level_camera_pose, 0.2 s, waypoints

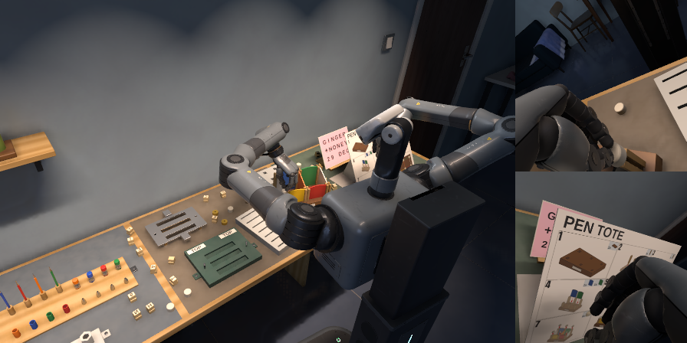R 508 769 1263, 1 100 -1, 11 1 99, 15, tips 17 31 124, 25 63 125, 6 62 125, -13 41 66. L 132 883 1169, 0 100 1, -86 0 51, 0, tips 17 -42 122, 24 -57 125, 6 -52 123, -13 -41 63. Base. Camera 1012, 1 57 82, 100 -2 0
R627692566501600499511501599015t500500500i500500500m500500500r500500500 L533721542500600501414500551000t500500500i500500500m500500500r500500500 B500500500

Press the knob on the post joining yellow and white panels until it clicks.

L533721542500600500414500551000t500496499i500502499m500501500
